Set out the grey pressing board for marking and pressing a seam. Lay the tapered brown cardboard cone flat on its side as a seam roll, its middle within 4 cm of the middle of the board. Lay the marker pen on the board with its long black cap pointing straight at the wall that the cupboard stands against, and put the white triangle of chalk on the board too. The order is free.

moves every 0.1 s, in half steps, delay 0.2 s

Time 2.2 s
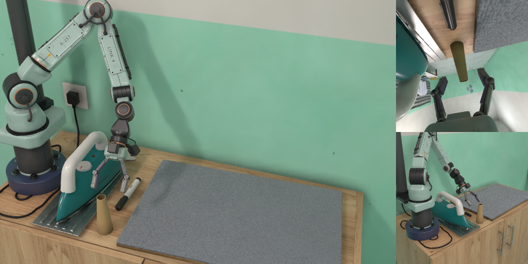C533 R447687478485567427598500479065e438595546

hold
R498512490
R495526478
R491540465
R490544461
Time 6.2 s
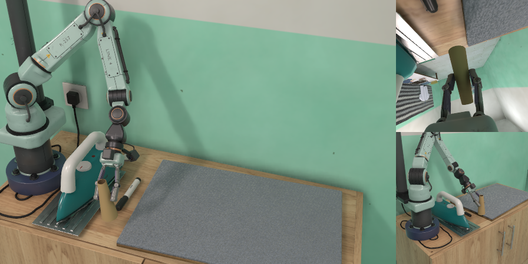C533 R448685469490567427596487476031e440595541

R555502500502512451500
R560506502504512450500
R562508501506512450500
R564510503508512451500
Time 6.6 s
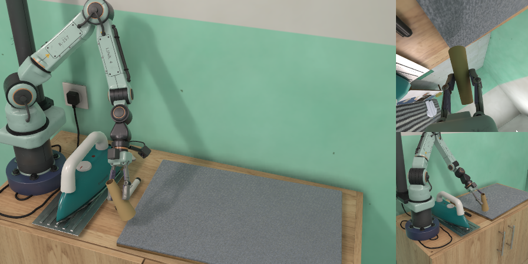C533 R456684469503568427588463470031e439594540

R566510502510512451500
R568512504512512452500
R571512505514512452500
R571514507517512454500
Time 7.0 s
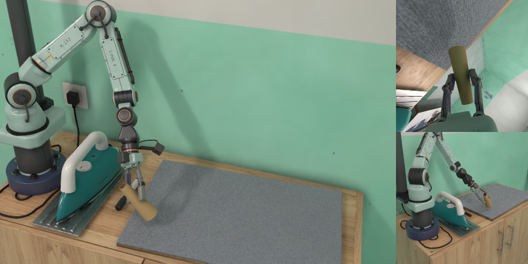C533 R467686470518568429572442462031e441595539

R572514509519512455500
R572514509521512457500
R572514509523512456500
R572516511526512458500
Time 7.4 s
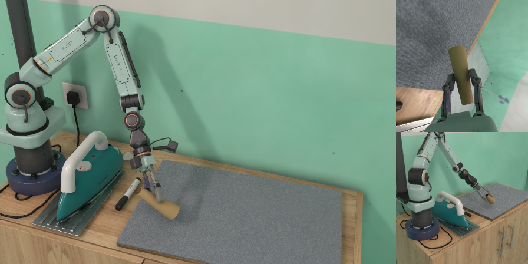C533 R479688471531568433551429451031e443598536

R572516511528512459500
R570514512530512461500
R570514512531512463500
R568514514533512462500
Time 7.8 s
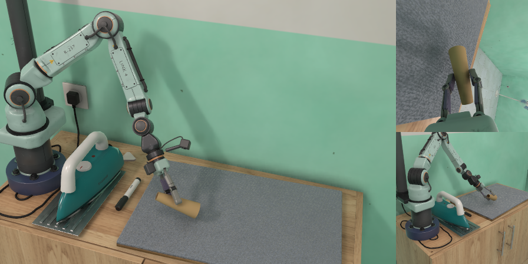C533 R491691472543568441530427438031e446600533

R568514514533514464500
R566512514536514466500
R565510515536514470500
R563510515537512472500
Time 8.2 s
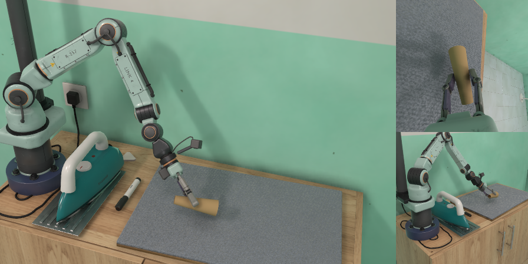C533 R502693474553568450510436424031e448602528

R563508515537514474500
R561508516538514476500
R556506515538514478500
R554504513538514478500
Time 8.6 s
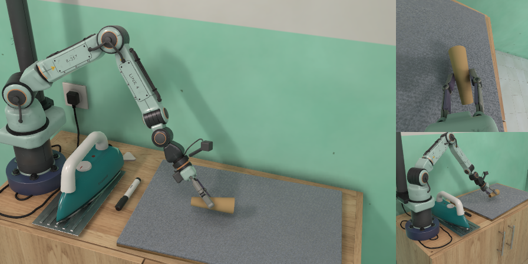C533 R512695477561568459494453412031e450605523

R550504514539514480500
R545504511537514482500
R541506512537512484500
R537512509536512486500e509522474
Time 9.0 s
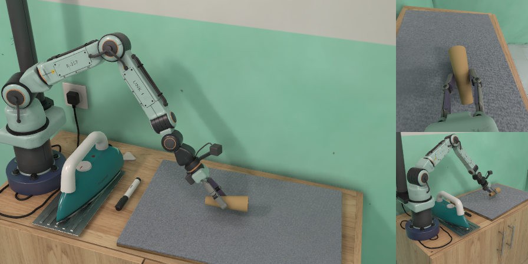C533 R521696479566568469482474405031e452608517

R528518506532512489500
R519526504527510490500
R511534504
R505534503
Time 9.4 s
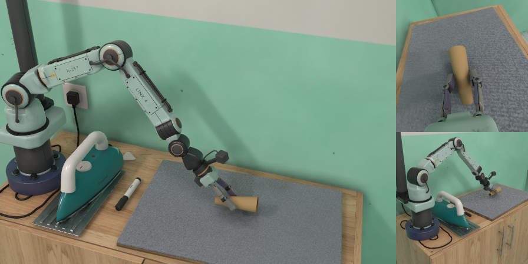C533 R527698480570568477474495404031e453611512

R502528500
R500518500
hold
R500504500500500500523
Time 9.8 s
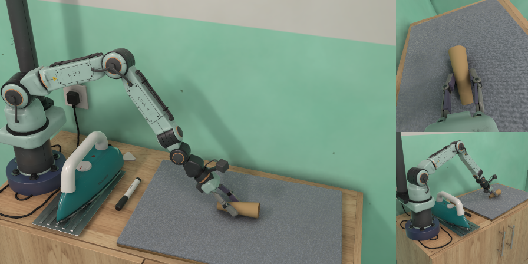C533 R528703480571568480472500404031e454616510

R500502500
hold
hold
hold
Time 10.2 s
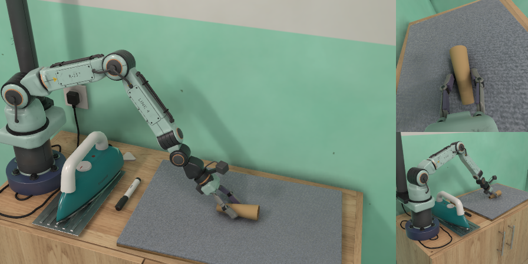C533 R528704480571568480472500404046e455617510

hold
hold
hold
hold
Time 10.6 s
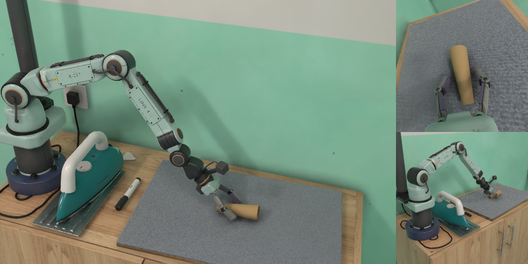C533 R528704480571568480472500404055e455617510

hold
hold
R496490501
R492480502
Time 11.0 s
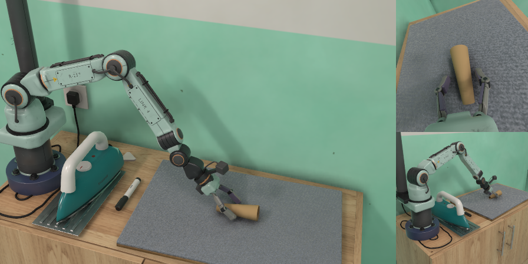C533 R528704480571568480472500404055e455617510

R487460505
R479448508500500502500
R470444521499500506500
R459450537498502511514
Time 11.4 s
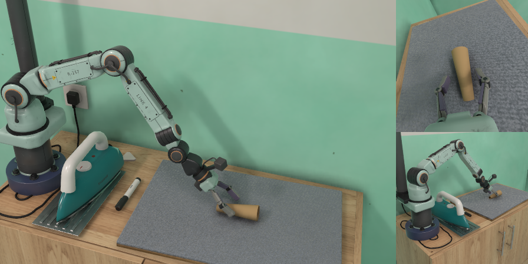C533 R527700481571568480472500404055e454614511

R449462556497502515500
R440470572498502519500
R430480586497502523500
R422484596496502528500
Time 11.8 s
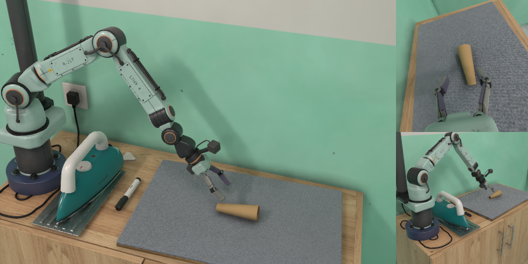C533 R520692487567572478472498404064e449604515

R414492604495500532500
R406496606495496534500
R400500605495494534500
R395504604495490534500
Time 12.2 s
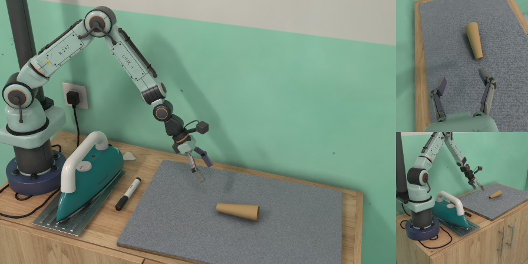C533 R507689503555580477472491404069e443595524

R393506601497486533500
R390508597499484535500
R387510592503480534500
R382512589505478534500
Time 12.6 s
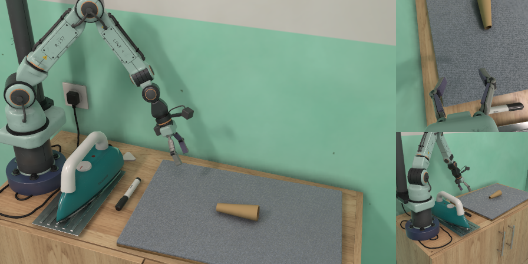C533 R490690520540589477480484403069e436588533

R379514583509476533500
R378514579513478532500
R382516570516482529500
R389518565520488526500
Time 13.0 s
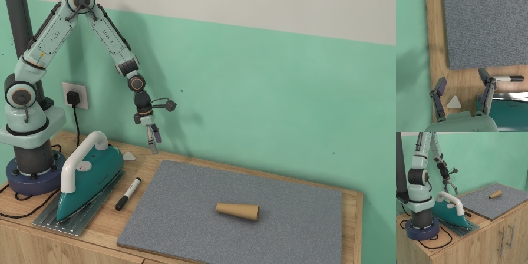C533 R471692535525595484495485401069e429584537

R405518551521496522500e485492507
R420518539518504517500e493496506
R450512523513506512500e497500505
R474506512
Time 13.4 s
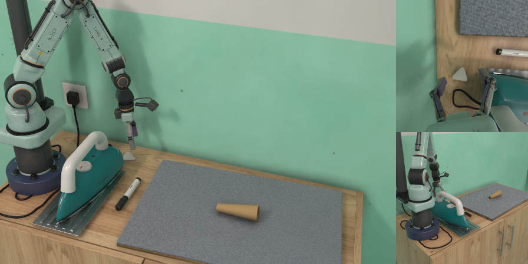C533 R454695545512599496503496400069e425581537

hold
hold
hold
R500518500500496500500
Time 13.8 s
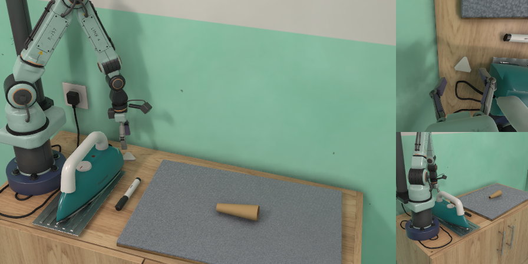C533 R449696547508600500501500400069e425581538

R500536500500492500500
R500554502500490500500
R500558502500488500500
R502554502
R502546502
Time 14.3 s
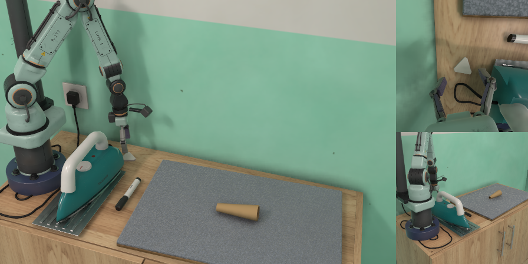C533 R449700547508600500504500400069e429584540

R502534500500498498500
R500522500
hold
hold
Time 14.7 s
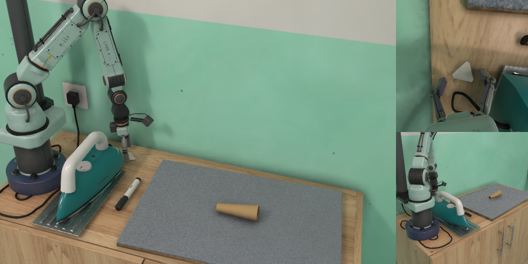C533 R449708547508600501507500400069e435591543

hold
R500500500500500500465
hold
hold
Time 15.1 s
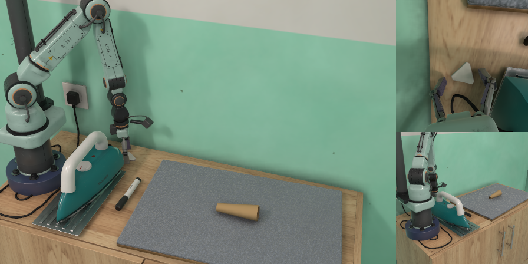C533 R449710547509600500508500400069e436592543

hold
hold
hold
R500500500
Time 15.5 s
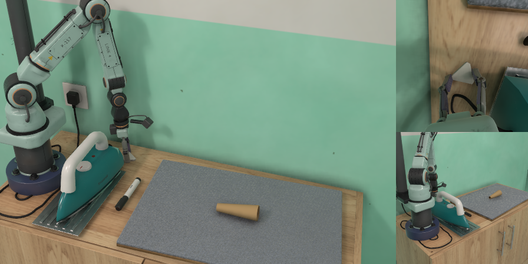C533 R449709547509600500508500400043e436592543

R500492500
R500480500
R500462500
R500446500
R500446500
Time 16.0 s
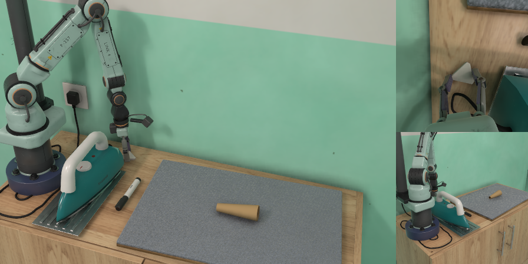C533 R449708547509600500508500400043e436591543

R500452500
R500470500
hold
hold
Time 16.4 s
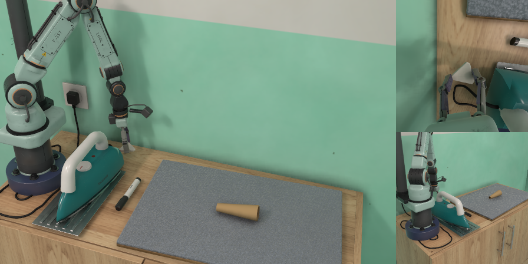C533 R449699547509600500508500400043e429585540

hold
hold
R525500495500494500500
R551500491498488500500
R584500482496480501500
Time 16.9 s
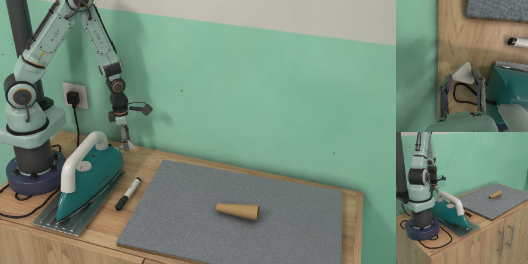C533 R449698547509600500508500400043e427583539

R603498474496472501500
R614498459496462501500
R615496447498456500500
R606498432500452500500
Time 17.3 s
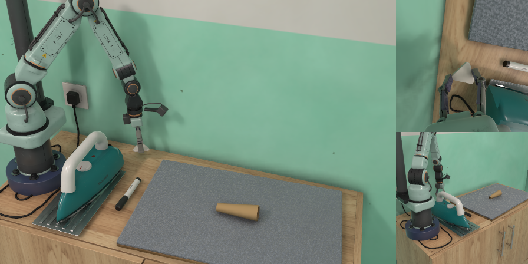C533 R462698544508600500519498402043e431585537

R594498421500450500500
R577500412502448500500
R565502411502448500500
R548510420504454499500
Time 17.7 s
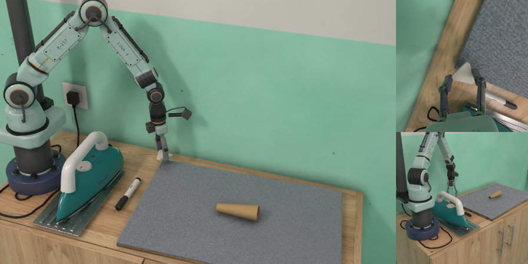C533 R479698533508600502545498411043e438590532

R537516433504460499500
R521528457
R511534477500486500500
R503532493500496500500
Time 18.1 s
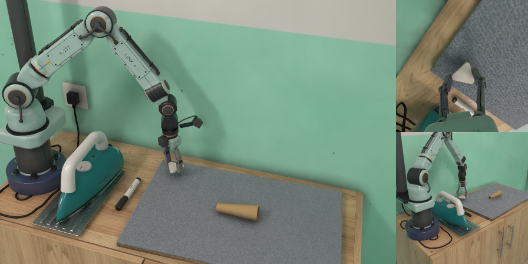C533 R487700520507600506566500425043e443595525

R502524498
R500514500
R500508500500500500518
hold
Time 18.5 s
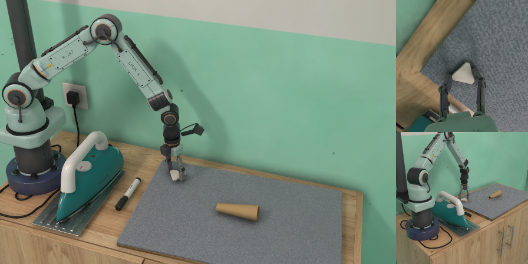C533 R488704519507600506569500427043e446599523

hold
hold
hold
hold
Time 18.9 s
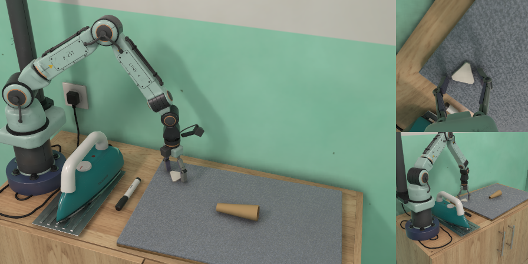C533 R488705519507600506569500427061e447600523

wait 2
R500490500
R498478500
R498458500
R495444497502500500500
R490444490511494496500
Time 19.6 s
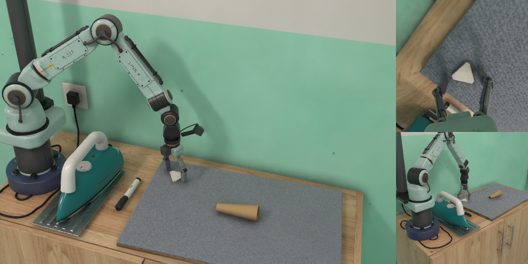C533 R488704519507600506569500427061e446599523

R480452482522490489477
R467466472531484483500
R456476464537480480500
R446488458539476480500
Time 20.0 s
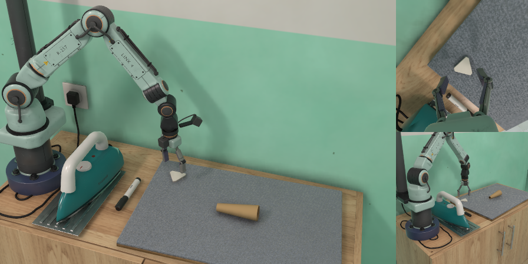C533 R487695517508599511571502429061e442593521

R437496454539474480500
R430502451536474478500
R426506450534474478500
R424510449530474479500
